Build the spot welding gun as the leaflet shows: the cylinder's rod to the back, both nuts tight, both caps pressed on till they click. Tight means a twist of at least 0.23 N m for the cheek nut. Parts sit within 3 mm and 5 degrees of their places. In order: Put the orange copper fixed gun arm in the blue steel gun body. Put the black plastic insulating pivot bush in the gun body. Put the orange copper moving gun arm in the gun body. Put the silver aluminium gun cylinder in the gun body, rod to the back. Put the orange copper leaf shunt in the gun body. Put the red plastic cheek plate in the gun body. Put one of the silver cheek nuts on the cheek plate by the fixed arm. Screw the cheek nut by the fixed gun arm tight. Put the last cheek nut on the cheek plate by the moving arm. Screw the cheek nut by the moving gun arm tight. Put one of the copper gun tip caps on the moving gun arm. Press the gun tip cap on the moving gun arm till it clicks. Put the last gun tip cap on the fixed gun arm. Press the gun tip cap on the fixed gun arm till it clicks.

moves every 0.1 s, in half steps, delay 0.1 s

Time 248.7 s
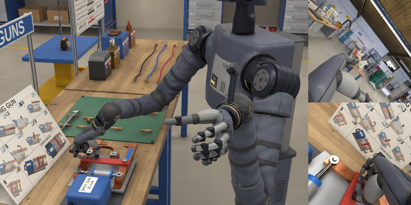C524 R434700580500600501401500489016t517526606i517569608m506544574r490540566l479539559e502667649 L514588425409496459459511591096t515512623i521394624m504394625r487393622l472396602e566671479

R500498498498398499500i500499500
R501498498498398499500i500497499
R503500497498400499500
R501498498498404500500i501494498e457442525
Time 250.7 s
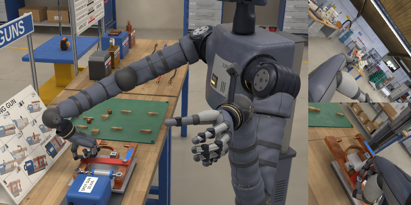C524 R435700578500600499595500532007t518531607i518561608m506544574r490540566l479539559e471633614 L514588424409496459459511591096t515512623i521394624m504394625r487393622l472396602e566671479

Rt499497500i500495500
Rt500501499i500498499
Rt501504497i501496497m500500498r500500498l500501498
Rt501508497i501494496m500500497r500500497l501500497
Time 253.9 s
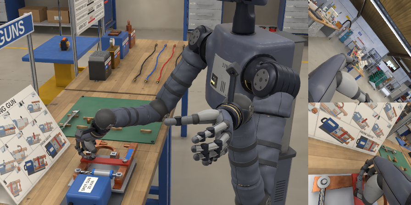C524 R435700580500600500425500567006t517533606i519560609m506545562r490542556l478542551e503671625 L514588425409496459459511591096t515512623i521394624m504394625r487393622l472396602e566671479

Rt500501499i500498499
Rt500499500i500501500
Rt500497500i501502500
Rt500495502i500503500
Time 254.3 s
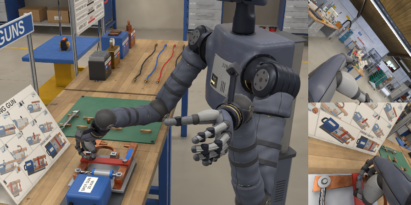C524 R435700580500600500425500566007t517532606i518562609m506545562r490542556l478542551e503671625 L514588424409496459459511591096t515512623i521394624m504394625r487393622l472396602e566671479

Rt500495500i500505499m500500501
Rt500496500i499507499m500499505r500498503l500499501
Ri499504499m500498507r500498506l501498505
Rm500498507l500498504
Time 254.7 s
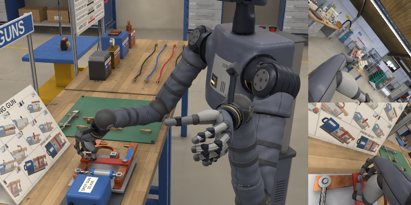C524 R435700580500600500425500566015t517527606i518568608m506545565r490541557l478541551e503671625 L514588424409497459459511591096t515512623i521394624m504394625r487393622l472396602e566671479

Rm500499507l501499506
R500500500500492500500r500500502
R498500500500454500500r500500502l501500504e498498552
R498500500500416500500r500500502l500500502
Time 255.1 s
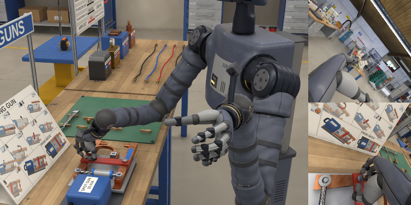C524 R435700579500600500421500561015t517526606i517568608m506543573r490540563l479540558e503671625 L514588424409497459459511591096t515512623i521394624m504394625r487393622l472396602e566671479

R499500502500400500500r500500502
R499498502498398500500m500500501r500500502e495472608
R498498500498396499500r500500502
R500498498498396499500
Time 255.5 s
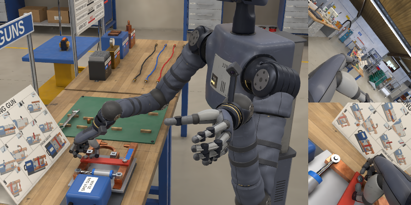C524 R434700580501600501401501483015t517526606i517568608m506543574r490540565l478539559e501666651 L514588425409496459459511591096t515512623i521394624m504394625r487393622l472396602e566671479

R499498496498396500500
R498498499498398500500
R498498500498402499500
R500498498496404499500e452436522
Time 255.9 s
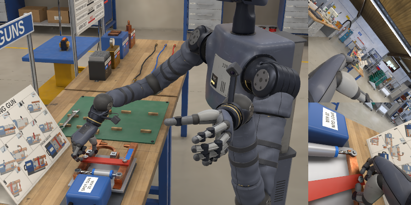C524 R434700579500600502440502420015t517526606i517568608m506543574r490540566l478539559e495654662 L514588424409496459459511591096t515512623i521394624m504394625r487393622l472396602e566671479

R500498498496406499500e446434505
R496498501498408500500
R496498501500404500500
R498502500500398498500t498499500
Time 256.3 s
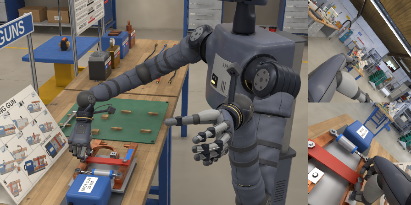C524 R434700579499600501496501400015t518527606i517568608m506543574r490540566l478539559e487645662 L515588424409496459459510591096t515512623i521394624m504394625r487393622l472396602e566671479

R499500496497396497500
R501500496498396499500
R503498497500398500500
R503498497502398500500
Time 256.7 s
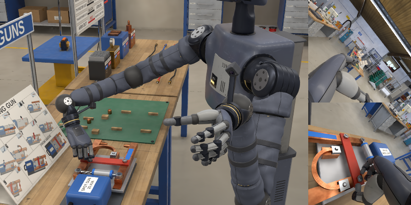C524 R434700579499600500566500425015t517526606i517568608m506543574r490540566l478539559e477643644 L514588424409497459459511591096t515512623i521394624m504394625r487393622l472396602e566671479

R504498499502396500500
R502498500502396500500t501501500i500498500
R502498500502396500500t500505500i500495500
R502498500502398500500
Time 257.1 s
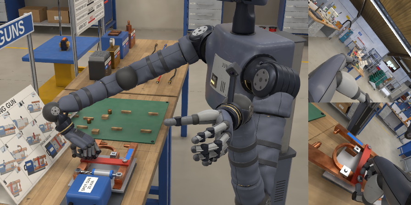C524 R435700578500600499600500502013t517527606i517566608m506543574r490540566l478539559e471635618 L514588424409497459459511591096t515512623i521394624m504394625r487393622l472396602e566671479

R502498501502428500500t500504500i500495500
R502498501502468500500i501495500
R500498502i501495500
Rt500497500i501495500
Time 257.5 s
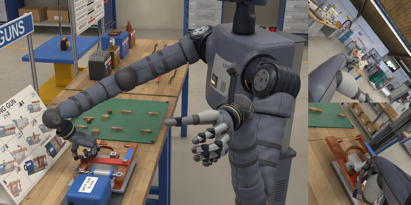C524 R435700579500600499594500534007t517530607i518561608m506543574r490540566l478539559e471633613 L514588424409496459459511591096t515512623i521394624m504394625r487393622l472396602e566671479

Ri500497500
Rt501505498i501495497m500500499r500500499
Rt502513495i502489493m500500497r500500497l501500498
Rt502519491i503484489
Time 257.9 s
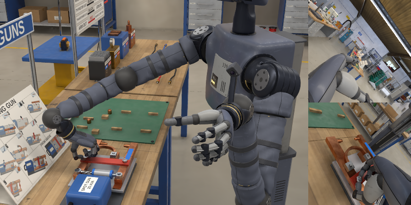C524 R435700579500600500594500534005t518531606i519559608m506543573r490540565l479539559e471633613 L514588424409496459459511591096t515512623i521394624m504394625r487393622l472396602e566671479

Rm500500497r500500497l501500497
Rt502518491i503482489m500500497r500500497
R498502500500532500500m500500497l501500498e497498513
R498502500500576500500i503482488m500500497r500500497l500500498
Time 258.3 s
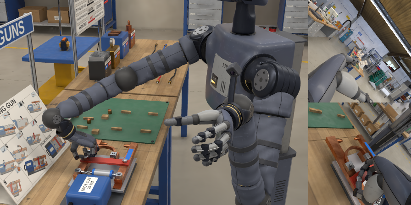C524 R435699578500600500595500531005t518532606i519559608m506543570r490540562l479540556e471633613 L514588424409496459459510591096t515512623i521394624m504394625r487393622l472396602e566671479

R498502500500602500500m500500497l500500498
R498504500500610500500
R498504500500610500500m500500497r500501497l500501498e519534606
R498502500498610500500
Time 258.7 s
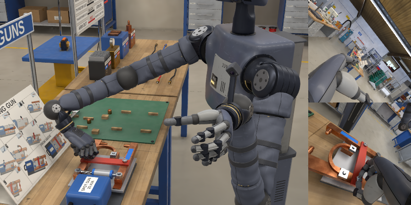C524 R434699578499600501587501450005t518532607i518560609m506543566r490540559l479540554e473638632 L514588425409496460459511591096t515512623i521394624m504394625r487393622l472396602e566671479

R499502502498610499500
R500502502498610499500t502518490m500501498r500501499l500501498
R500502502498608500500e548518597
R500502502498604500500
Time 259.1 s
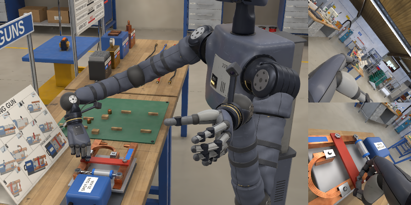C524 R434700579500600501523501403005t518532607i518560609m506544563r490541557l478541551e482644654 L514588424409496460459511591096t515512623i521394624m504394625r487393622l472396602e566671479

R502502501498600500500m500501499r499501499e546518563
R504502499498598500500e558548535
R504502499498598500500e570578502
R504502499498602500500e571584477
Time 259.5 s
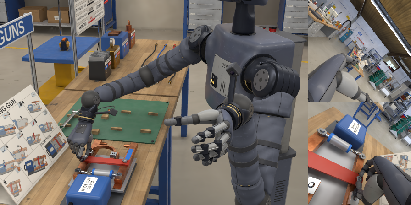C524 R434700579500600501460501408005t517532607i518560609m506545563r490542556l478541551e490649663 L514588425409496459459511591096t515512623i521394624m504394625r487393622l472396602e566671479

R502502500500600500500
R502502500500582500500
R502502500500566500500
R502502500500558500500
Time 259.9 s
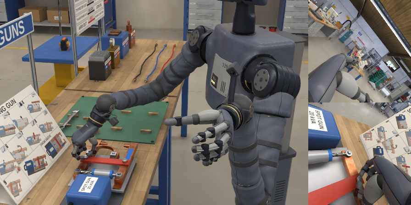C524 R434700580500600500413500451005t515532607i518560609m506545563r490542556l478541551e501663657 L514588424409496459459511591096t515512623i521394624m504394625r487393622l472396602e566671479

R502502500500556500500
R502502500500558500500
R502502500502558500500
R502502500502558500500
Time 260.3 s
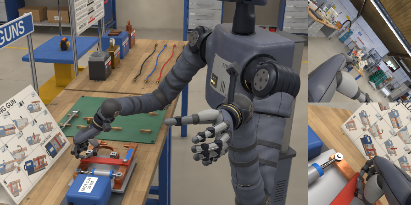C524 R434700580500600500400500496005t515532607i518560609m506545563r490542556l478541551e505670645 L514588424409497459459511591096t515512623i521394624m504394625r487393622l472396602e566671479

R504502499500550500500
R502502501500530500500
R502502501
hold
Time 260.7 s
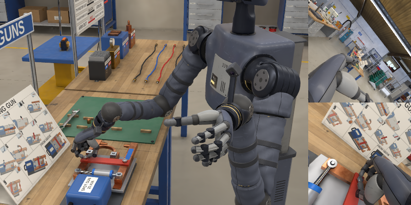C524 R434699579500600499402500519006t512532607i518560609m506545563r490542556l478541551e506672638 L514588424409497459459510591096t515512623i521394624m504394625r487393622l472396602e566671479

hold
Rt506512494i503487492r500501500
Rt502503499i501497499r500501500
Rt500499500i500501500r500499500
Rt499497501i498503500r500499500
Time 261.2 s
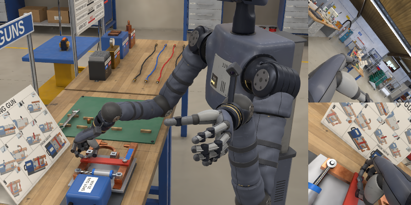C524 R434699580500600500402500519006t513532607i519560609m506545563r490543556l478541551e506672638 L514588424409496459459511591096t515512623i521394624m504394625r487393622l472396602e566671479

Rt499496500i499504500
Rt500494500i499507500m500500501r500500501l500500501
Rt502495500i499507499m500499505r500500503l500500503
Rt504497500m500499506r500499504l500499503
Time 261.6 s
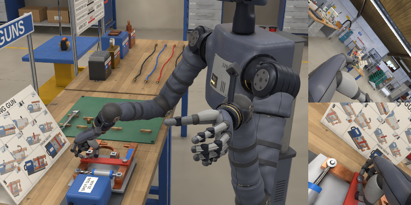C524 R435700580500600500402500520015t512526607i517567609m506545564r490542557l478541552e506672638 L514588424409496459459511591096t515512623i521394624m504394625r487393622l472396602e566671479

Ri500502499m500500506r500499507l501498506
Rt503500499i500499499m500500506l501499503
R500498500m500500505r500500504l500500503
R500494500m500499504r500500502l500500502
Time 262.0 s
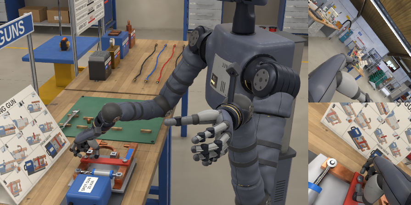C524 R434700580500600500402500520017t516525607i517569608m506544571r490540564l478540557e506672638 L514588424409496459459511591096t515512623i521394624m504394625r487393622l472396602e566671479

R500488500r500500502
R500478500
R500470500l501500501
R500468500
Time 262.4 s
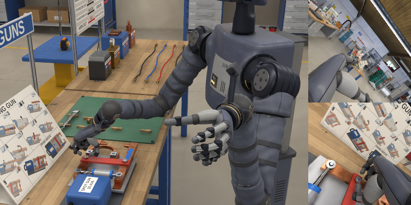C524 R434695580500600500402500520016t517526606i517568608m506543574r490540566l478540559e505672637 L514588424409496459459511591096t515512623i521394624m504394625r487393622l472396602e566671479

R500468500
R500474500l500499501
R500484500
R500492500
